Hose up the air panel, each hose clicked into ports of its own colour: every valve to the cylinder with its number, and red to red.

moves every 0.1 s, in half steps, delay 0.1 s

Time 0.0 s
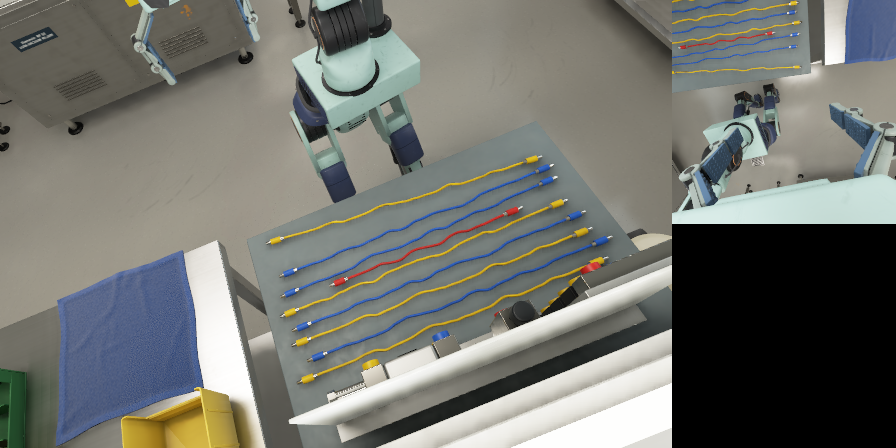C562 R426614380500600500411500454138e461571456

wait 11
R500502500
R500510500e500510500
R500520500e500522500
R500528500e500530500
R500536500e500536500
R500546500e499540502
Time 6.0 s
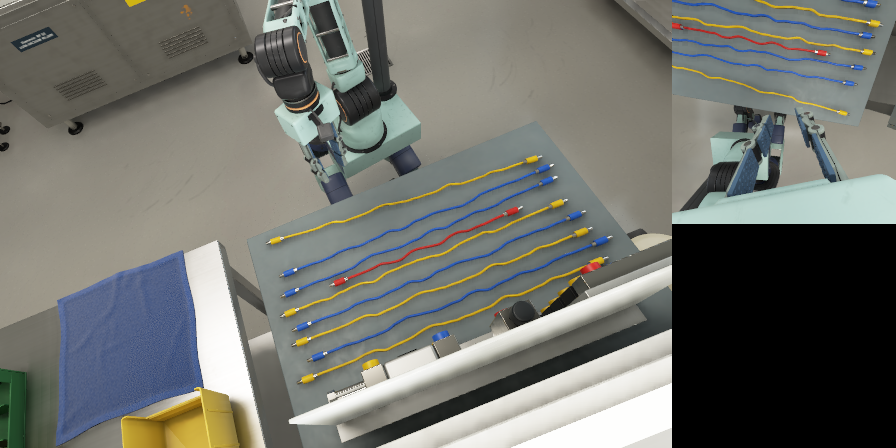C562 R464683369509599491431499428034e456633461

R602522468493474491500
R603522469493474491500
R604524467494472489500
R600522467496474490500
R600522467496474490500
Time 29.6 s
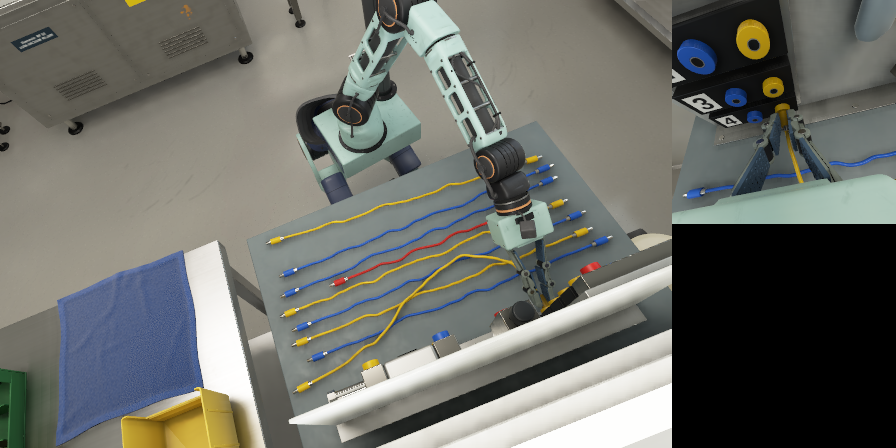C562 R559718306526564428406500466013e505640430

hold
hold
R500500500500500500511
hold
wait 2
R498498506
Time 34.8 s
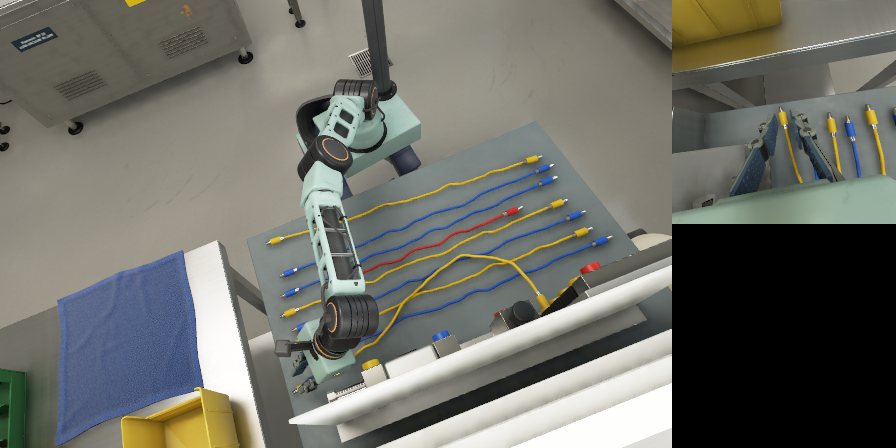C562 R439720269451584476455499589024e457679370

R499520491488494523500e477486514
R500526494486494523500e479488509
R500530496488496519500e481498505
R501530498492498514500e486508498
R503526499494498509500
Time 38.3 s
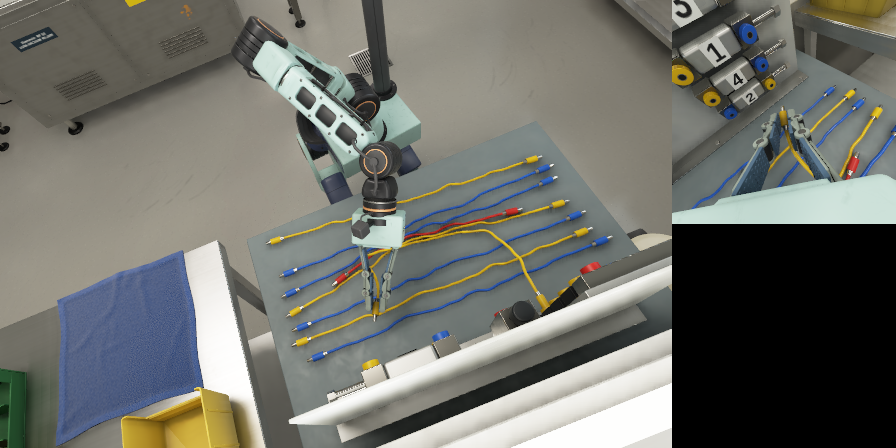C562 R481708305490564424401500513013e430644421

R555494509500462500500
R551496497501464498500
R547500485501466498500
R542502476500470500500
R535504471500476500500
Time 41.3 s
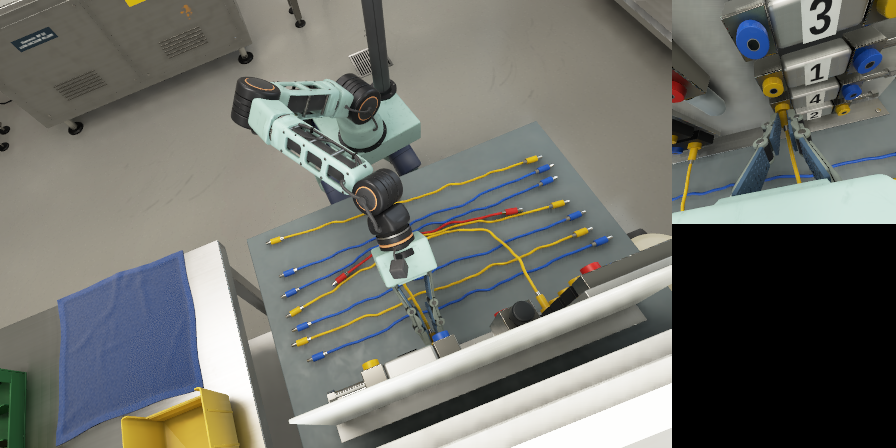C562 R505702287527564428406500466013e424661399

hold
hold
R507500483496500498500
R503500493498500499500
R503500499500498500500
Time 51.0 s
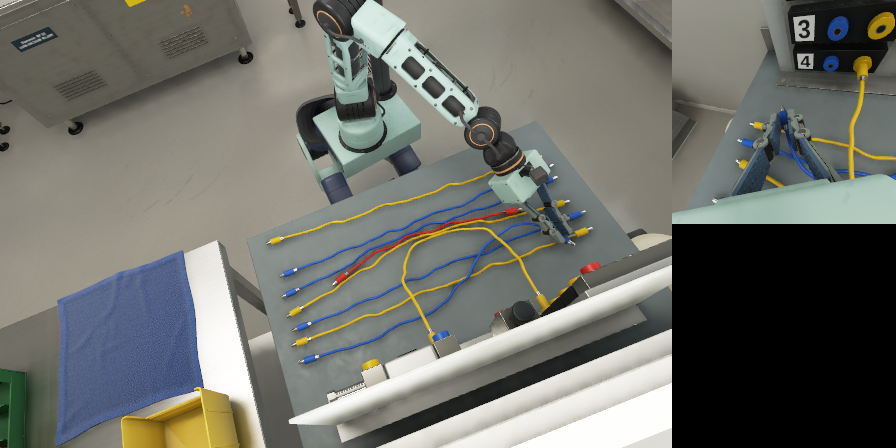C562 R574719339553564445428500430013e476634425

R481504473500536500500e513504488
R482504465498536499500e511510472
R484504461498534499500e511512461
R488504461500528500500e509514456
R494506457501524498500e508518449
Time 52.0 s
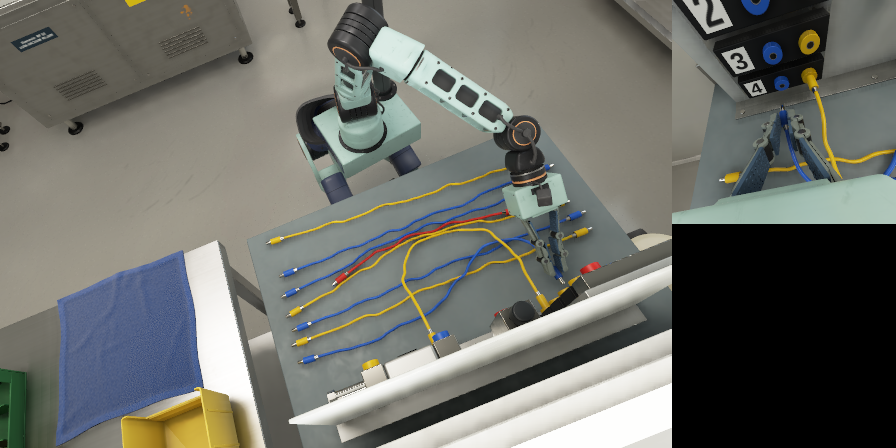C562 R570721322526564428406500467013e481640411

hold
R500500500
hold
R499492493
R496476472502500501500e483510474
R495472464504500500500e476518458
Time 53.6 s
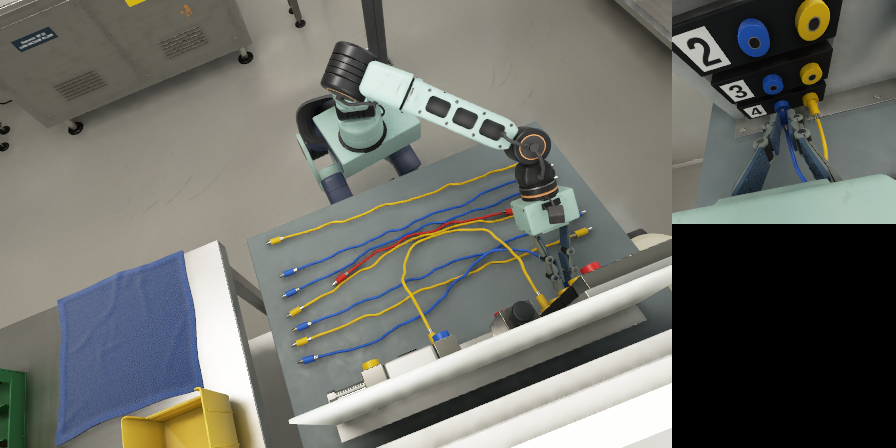C562 R571716312525565429406500467013e476647397

R504498458e499518476
R505498457491500496500e500516478
hold
R502498464
R502498464493502497500
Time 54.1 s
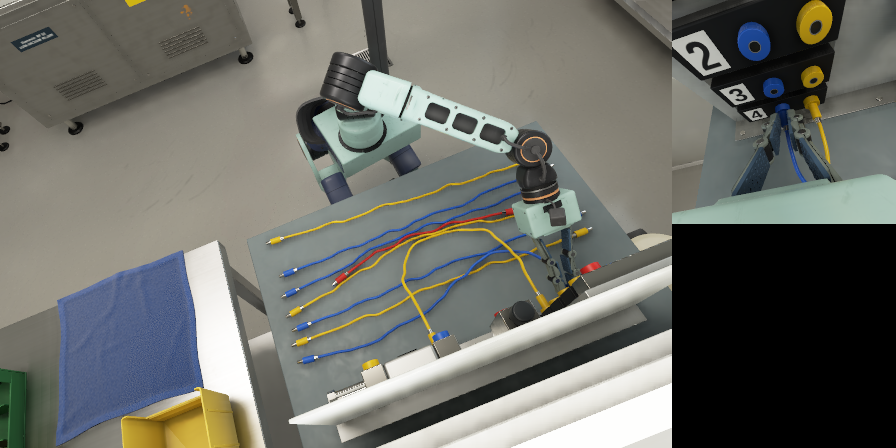C562 R571716311526565428406500467013e475650393

hold
R501500470
R500500483496500498500
R499500493500500500500
R499500502500500500500
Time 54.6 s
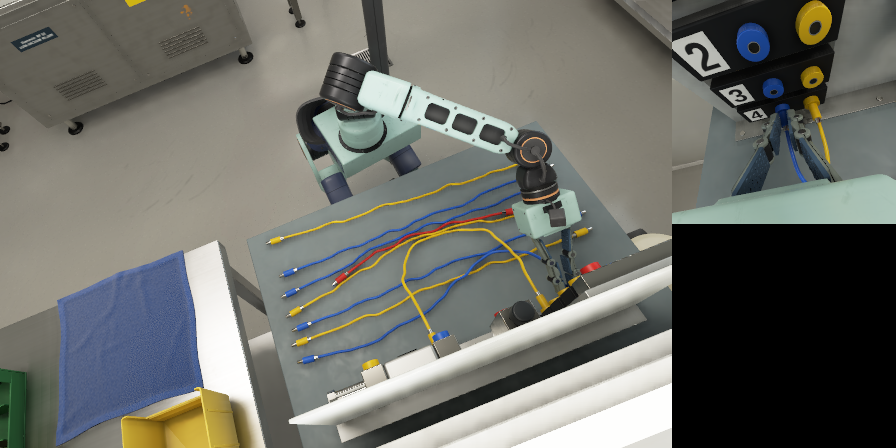C562 R571716311526565429406501466013e475650393

R498500506499500502500
hold
R498500506502500501500
hold
hold
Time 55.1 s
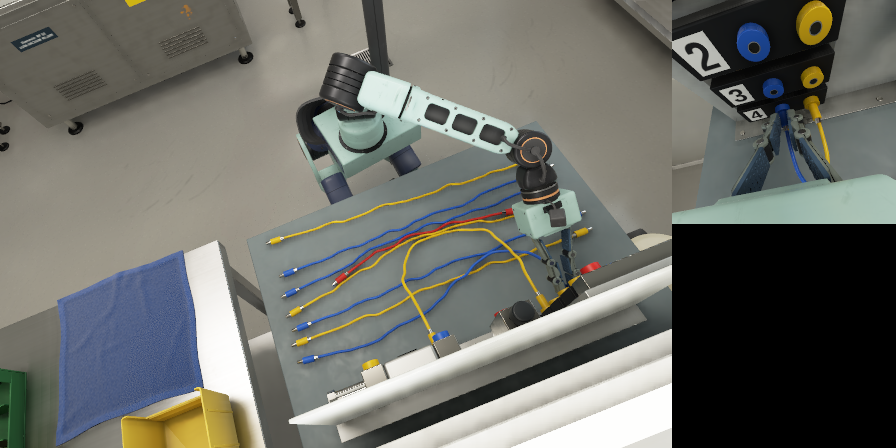C562 R571716311526565429406500466013e475650393

R499498502500500500500
hold
hold
hold
R500500500
hold
hold
hold
R500500500500500500511
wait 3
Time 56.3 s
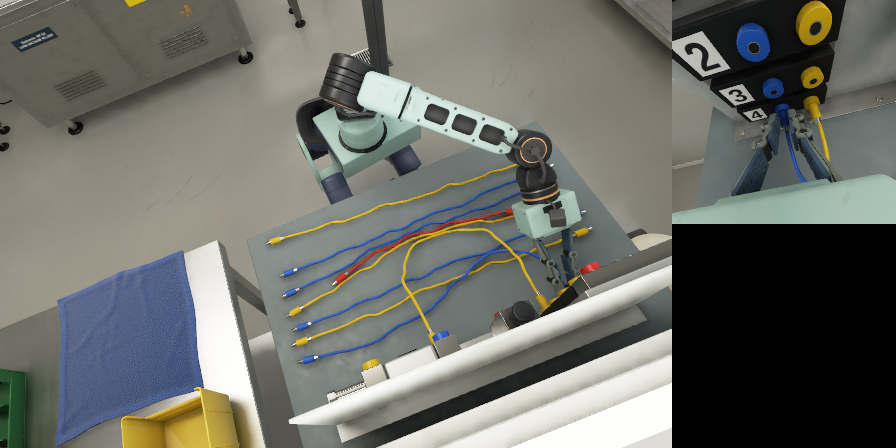C562 R571716311526565429406500466021e475650393

R498498504
R494490521
R487480542
R478466558502504501500
R471456570504508502500
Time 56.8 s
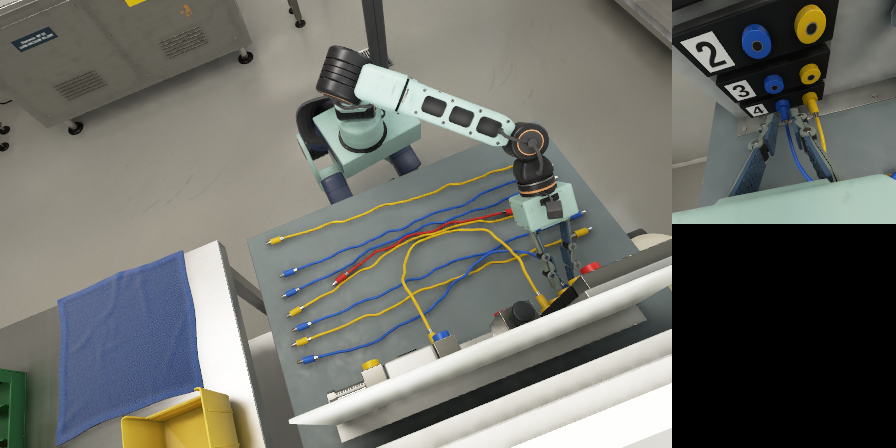C562 R570714315526565429406501466024e473647397

R466450577504510502500
R462446582504512502500
R459446580506514502500
R456446577506516502500e501462619
R452458558506516502500e499474597
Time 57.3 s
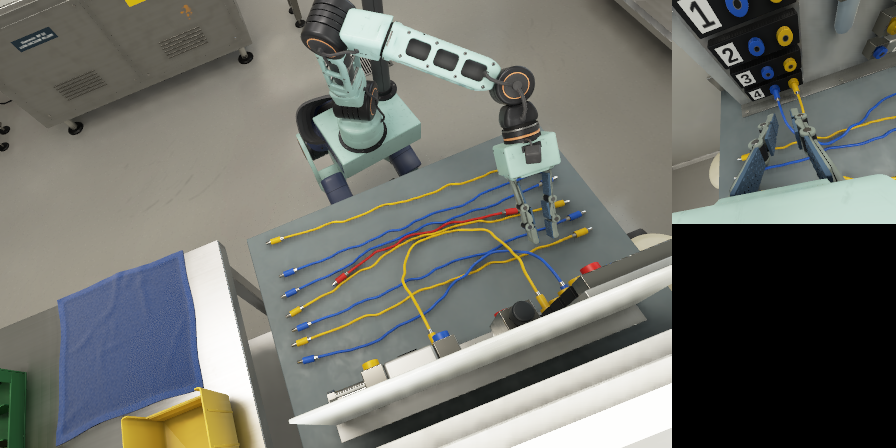C562 R560701336519567428403501475024e468635420

R454470539506516502500e478494534
R447476528506516502500e457504493
R436476519504520502500e451506482
R414478504504526500500e449508481
R398486485506530500500e452510485
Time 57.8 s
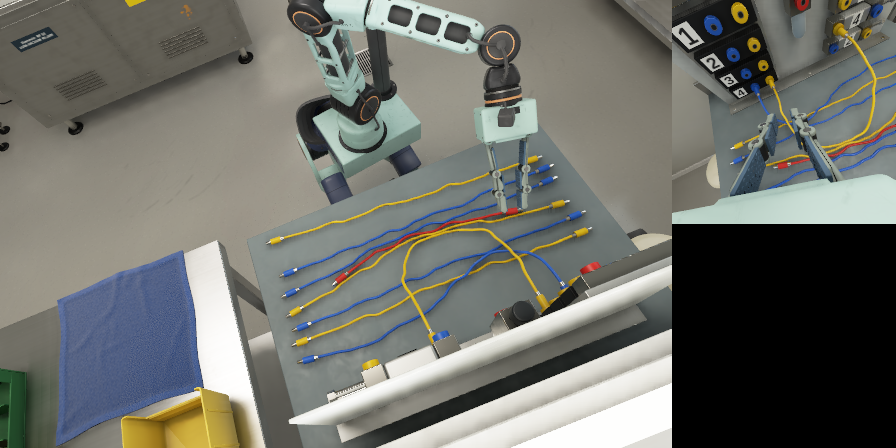C562 R546692347506570429400500491024e461633430

R396494469506530500500e463508489
R397498460506532500500e470506494
R398500459506530500500e477506497
R400502459504530500500e480506501
R400504459504530500500e482504501
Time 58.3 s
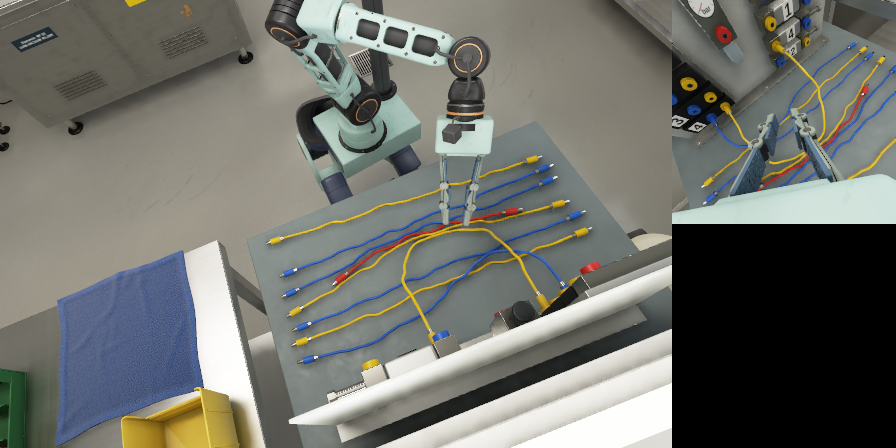C562 R519690339488574434402500518024e450635427

R400504459504528500500e487502501
R402502460504528500500e491502501
R404502461504528500500e495502496
R404504459504528500500e497502490
R404508454503530499500e500504483
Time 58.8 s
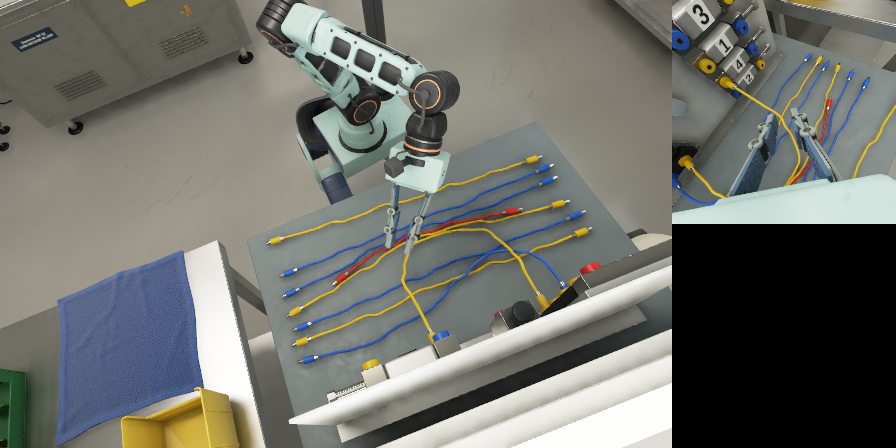C562 R491691328472577443410499544024e446636427

R406512451503532497500e499510470
R410516446503530497500e495518455
R415520444503530497500e491524442
R419526439503532497500e488534428
R425532435503532497500
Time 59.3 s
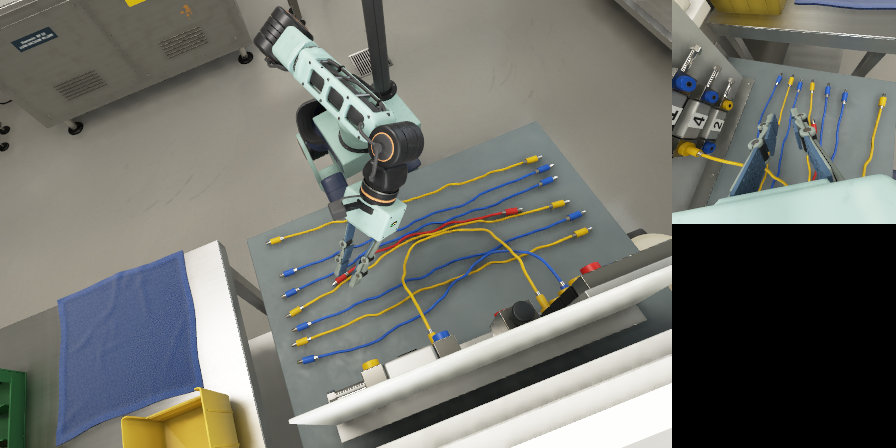C562 R466695314460581457427500568024e444641416

R432538429503532497500
R440544426502532496500
R447546429502530496500
R453544435501526498500
R461542443500522500500e513564430
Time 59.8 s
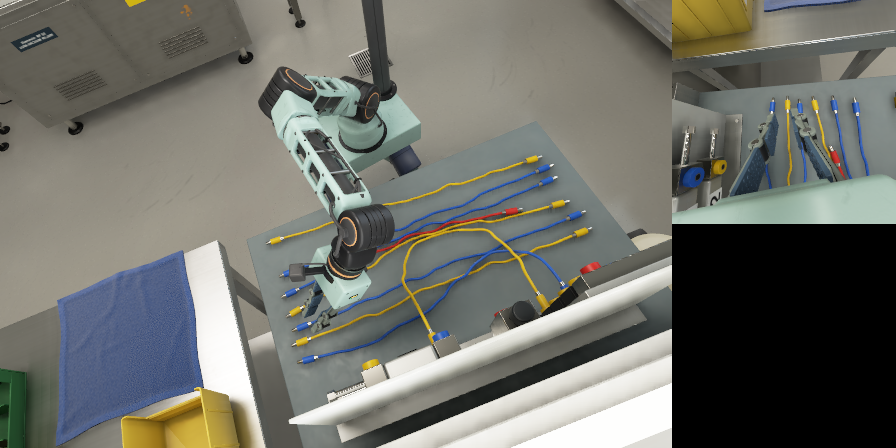C562 R447705294453584474451499587024e444656391

R470542451498518499500
R481538462498514499500
R489530474497510501500
R495522481
hold
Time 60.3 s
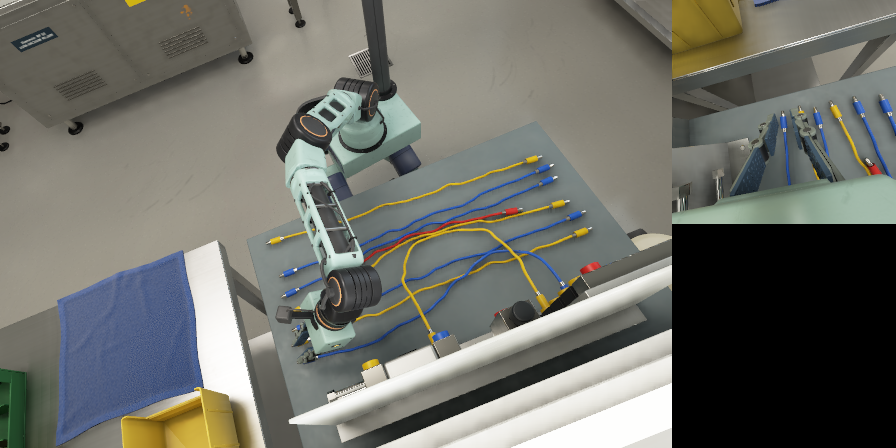C562 R440716282450585483466499594024e449670377

R500500500500500500500
hold
hold
R503506499498502506500
R505514498495506513500
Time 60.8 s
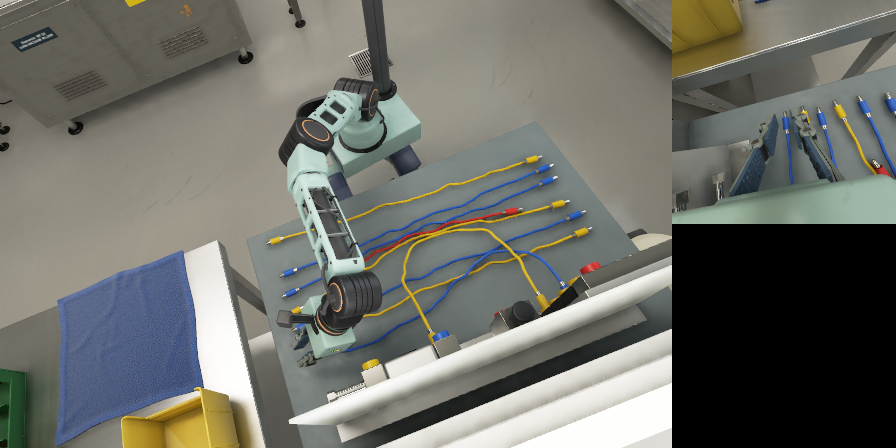C562 R440717281450585483467499594024e449671376

R507524499492508519500
R507530499493510523500
R508532497492510525500
R508534497493508523500
R506532500495506517500
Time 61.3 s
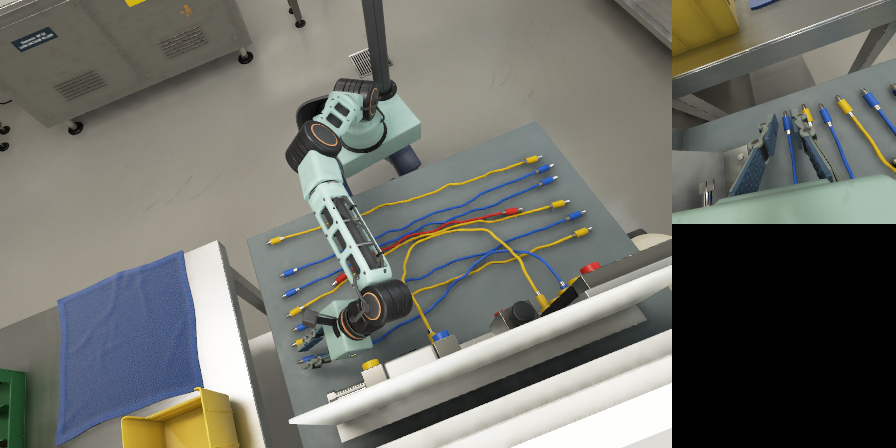C562 R441724280434573482474500597024e453673374

R504528502497504512500
R500522500499502508500e497520490
R500516500500500504500e492518493
R500508500499500502500e494508498
hold
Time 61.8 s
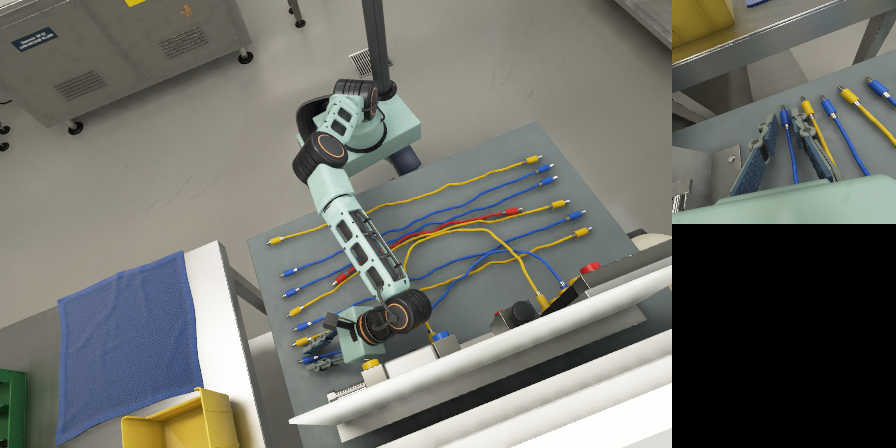C562 R442731281426565483478500597024e455678371

R500500500
R500500500500500500476
hold
hold
hold
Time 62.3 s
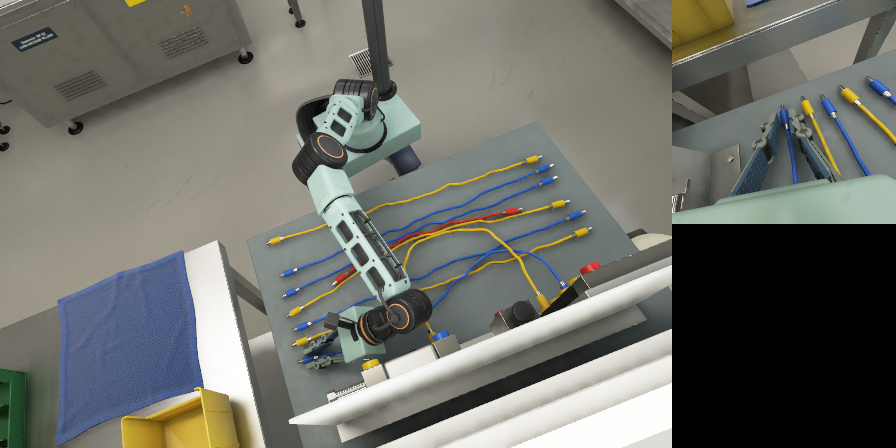C562 R442731281425564483478500597014e455678371

hold
hold
hold
hold
R497486507
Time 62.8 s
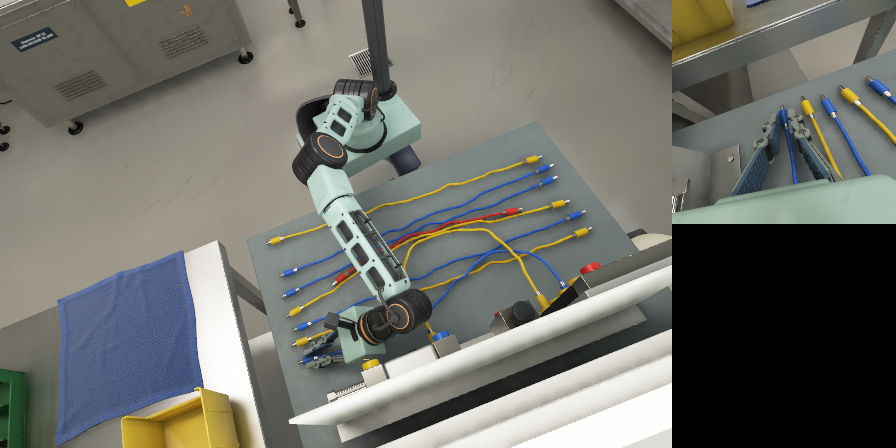C562 R442731281425564483478500597013e455678371

R495470517500498500500
R498456527501490498500
R503450529501482498500
R508454527500474500500
R514466523502466501500
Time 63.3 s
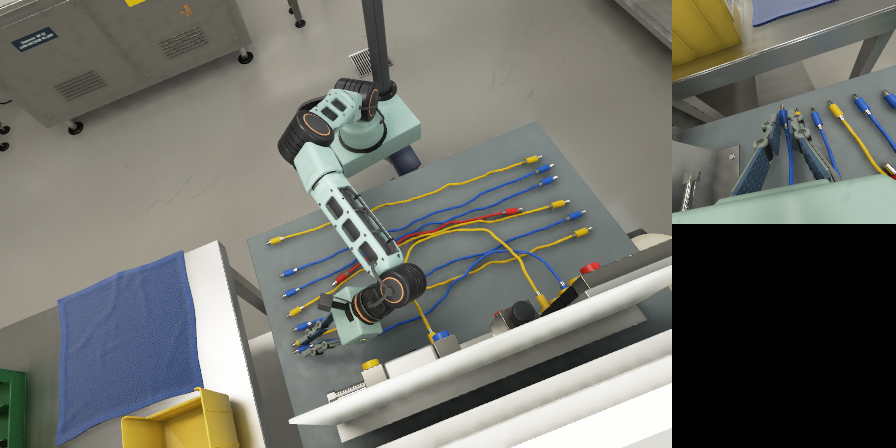C562 R442721286428564475468501595013e450669378

R518476520503464499500
R518478518501464498500
R519480516501464498500
R520480515501462498500
R521482513500462500500
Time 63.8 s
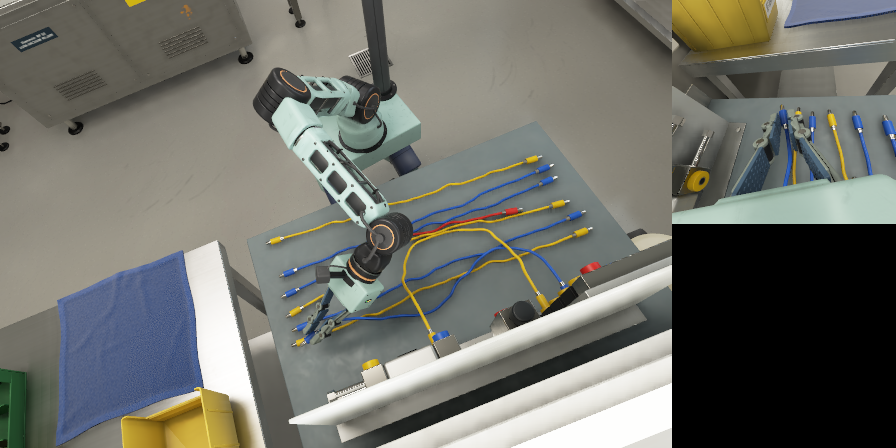C562 R447715292440564452437500578013e440655395

R518484514500464500500
R518484514501464498500
R519482512501464498500
R520482510500464500500
R521484511500464500500
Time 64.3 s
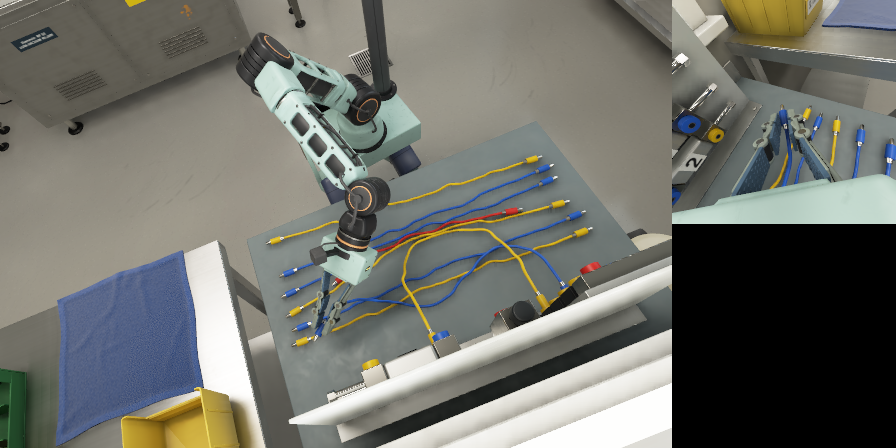C562 R452710295461564434414500551013e433647412

R522486509501462498500
R521486506501462498500
R522488505500464500500
R524488503500464500500
R525488502500462500500e444536510
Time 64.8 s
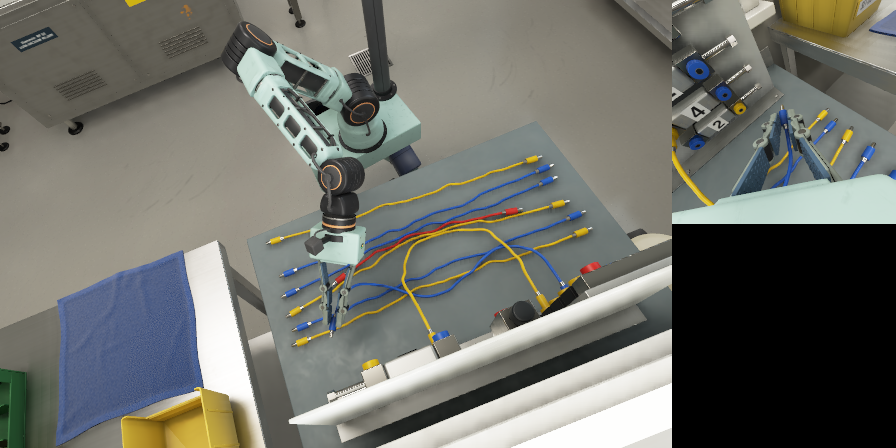C562 R459706298486564425402500518013e423648423

R525490497500464500500e442544500
R530494491500464500500
R534498486500464500500
R534500479500466500500
R534502475500470500500
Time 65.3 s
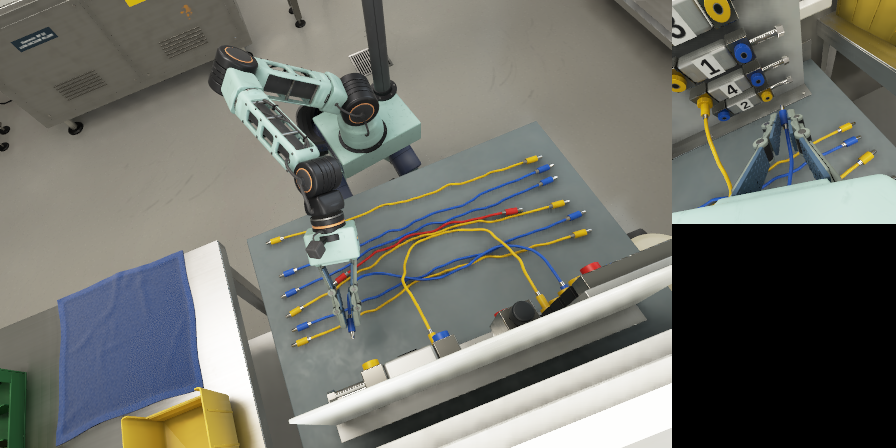C562 R467704296512564424401500484013e409659422

R533502472500476500500
R529502471500482500500
R520502472500490500500
R512500475500494500500
R505500487
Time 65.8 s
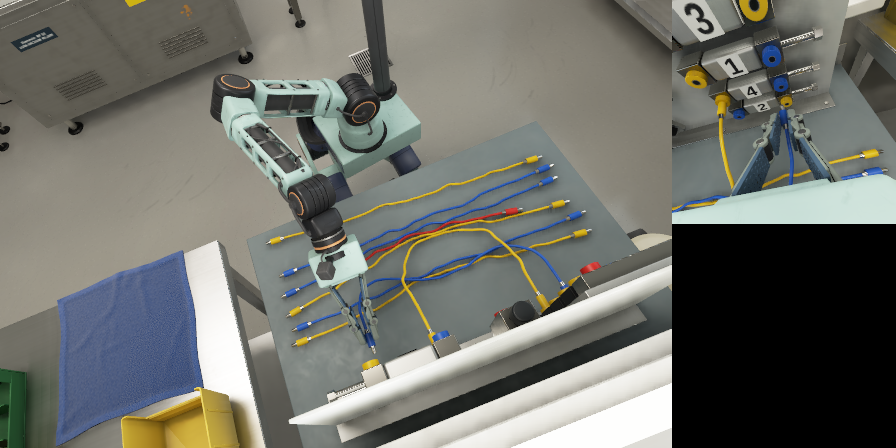C562 R475704288526564428406500467013e407668411

hold
hold
hold
R496490488
R492480477498502499500
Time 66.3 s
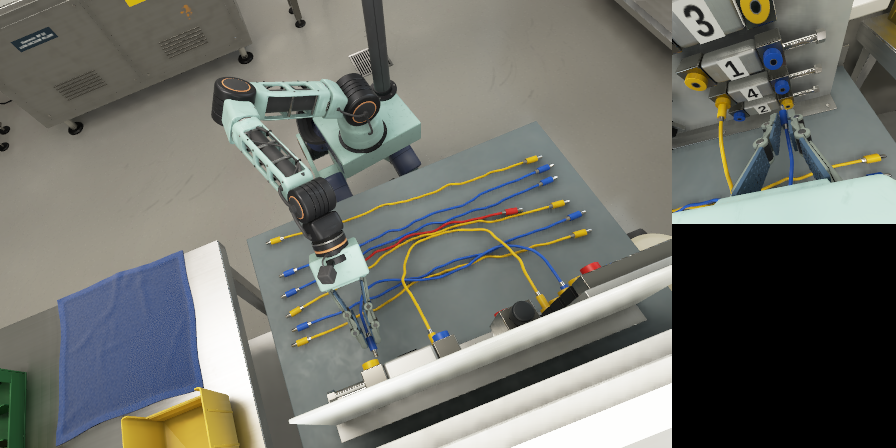C562 R475704287526564428406500466013e407668410

R497486475e506510479
R505494478e507510477
R506500481e509502484
R506500485
R505500487
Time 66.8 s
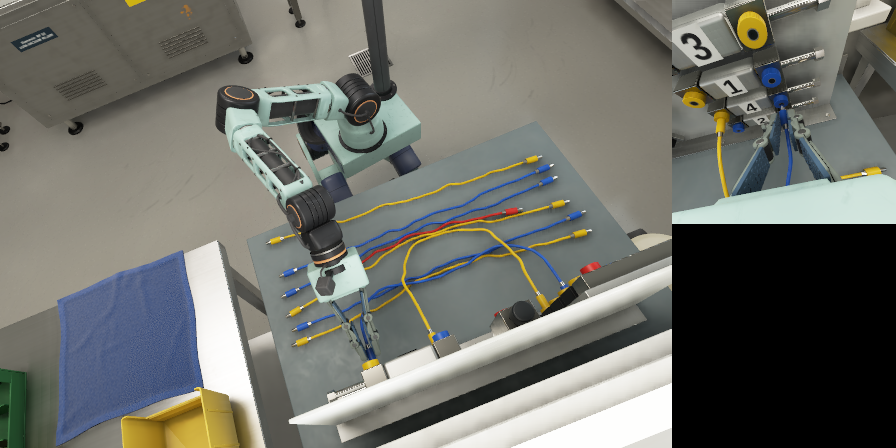C562 R475701281526564427406500467013e409670405

R505500487498500499500
R506500485
R508500481496500498500
R508500480
R510500476494500498500
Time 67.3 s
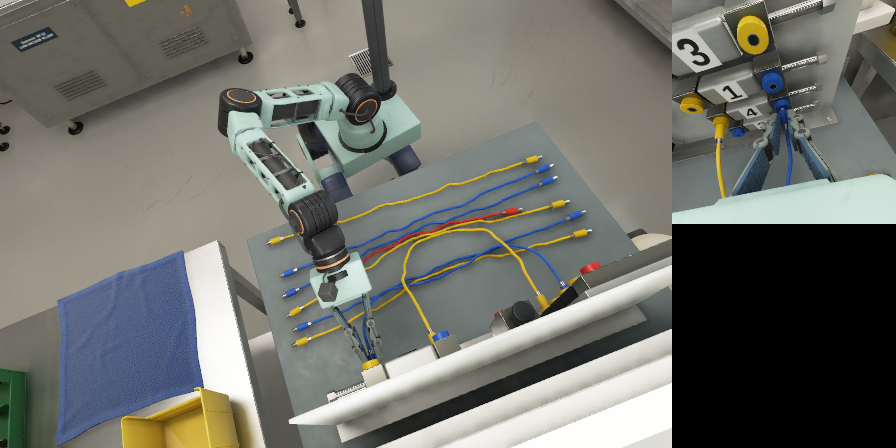C562 R476701278526563427406500467013e411670402

R511500472
R512500470
R511500474
R511500474493498497500
hold
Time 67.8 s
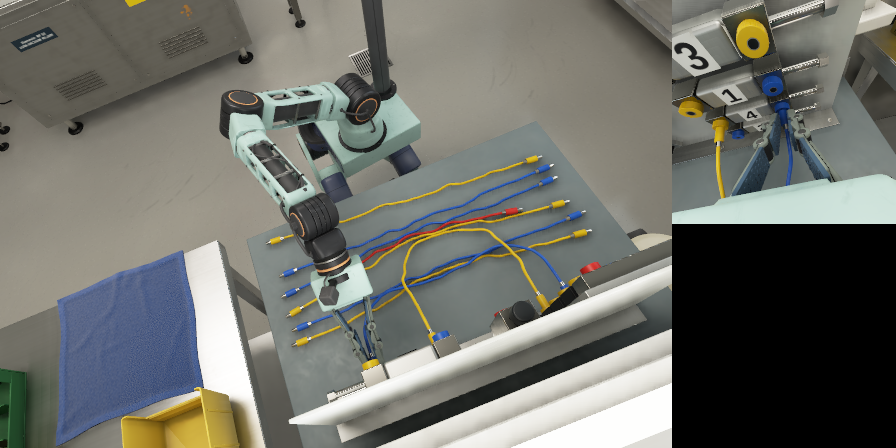C562 R476701277526564427406500467013e412671400

R512500475493500497500
hold
hold
R509500484494500498500
R503500493498500499500
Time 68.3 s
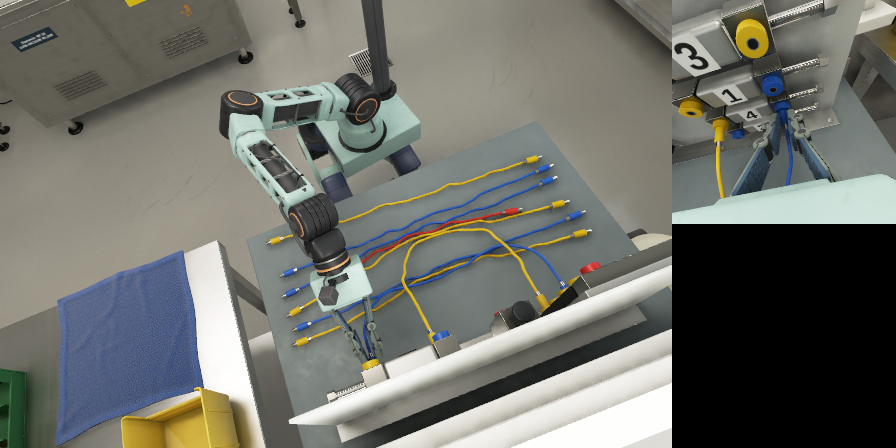C562 R476701277526564427406500467013e412671400

R501500498
R498500504500500500500
hold
hold
R500500500
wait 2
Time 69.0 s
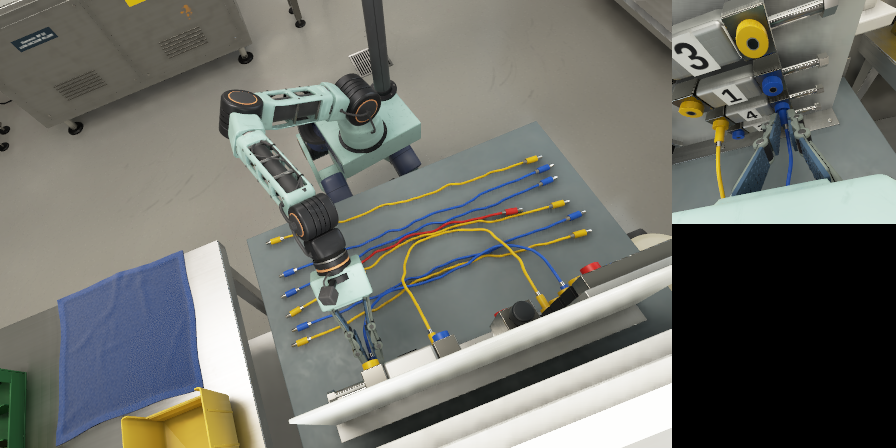C562 R476701277526564427406500467013e411670401

hold
R499500502500500500511
hold
hold
hold
R499498502
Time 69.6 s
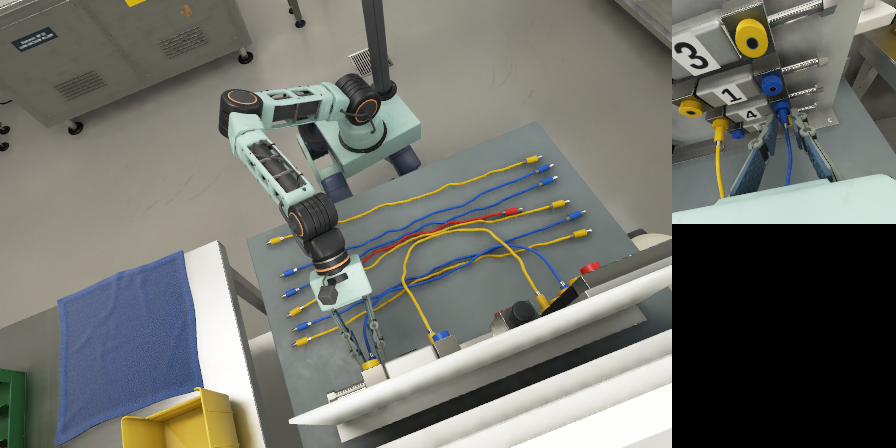C562 R476701277526564427406500467024e411670401

R493492517
R487482538502500501500
R480474559502498501500
R477472577504494502500
R475472593506492502500e461500568
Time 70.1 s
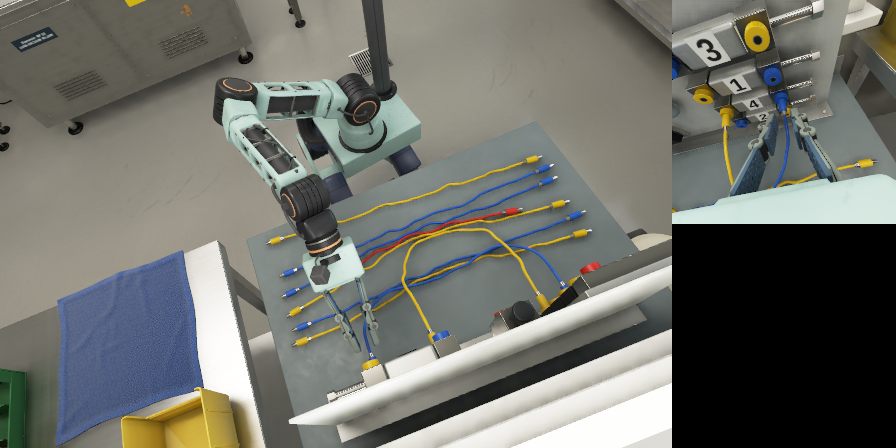C562 R473697287526564428406500466024e408668408

R476474601506490502500e459510570
R485476606507486503500e462512567
R500478606507484503500e470512559
R529484598509480504500e482508538
R555488587509476504500e494502515
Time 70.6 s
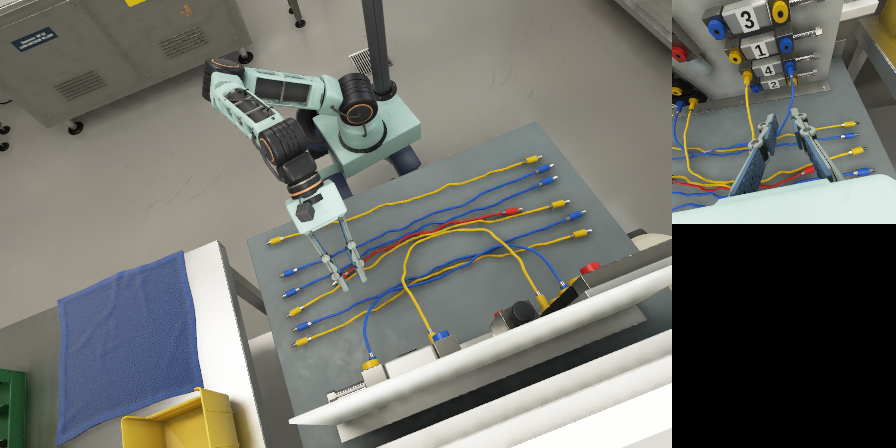C562 R470691315532569435410499455024e398669428

R581494567509476504500e506494490
R596498550507476503500e519488469
R606502537507476503500e527482459
R606502532506478502500e532480453
R608502531506478502500e537480450
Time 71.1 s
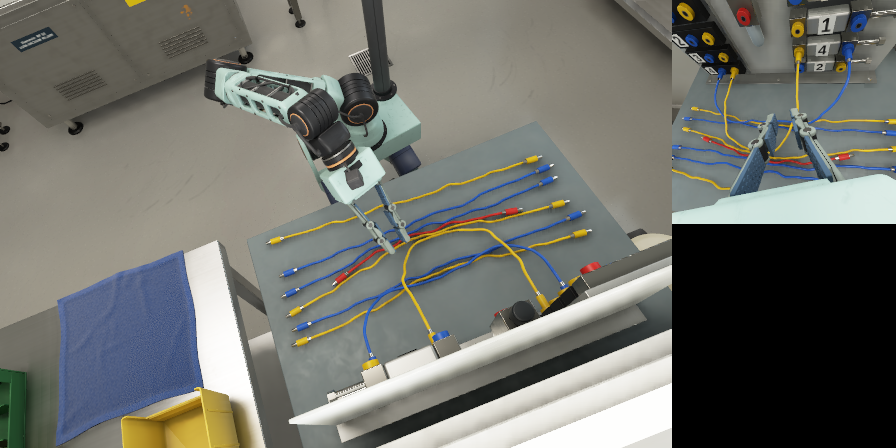C562 R494690331542574447422499437024e401666425

R605502530506478502500e542480450
R605502530505478504500e546480452
R606504530503478503500e551480449
R605504530503478503500e553482450
R603508527504478502500e557484450
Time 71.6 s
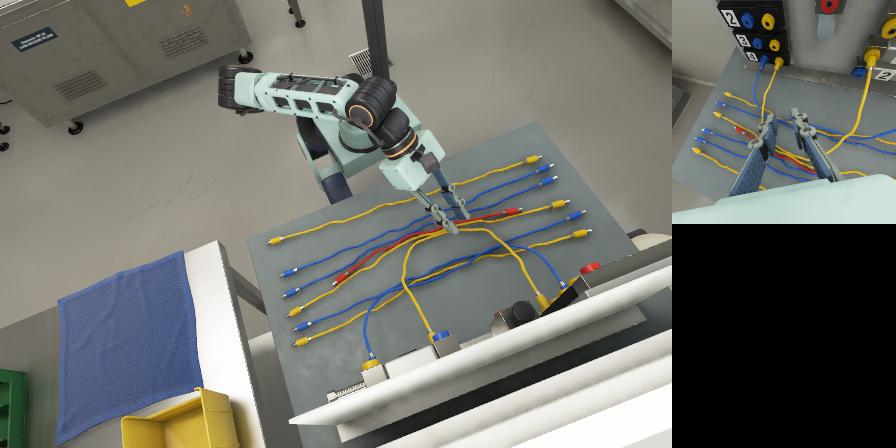C562 R523691339549578460437500422024e414660411

R604512525503476503500e563488450
R607516524503476503500e569490446
R606524521504476506500e575496444
R605530519502476505500e579502444
R600538515502476505500
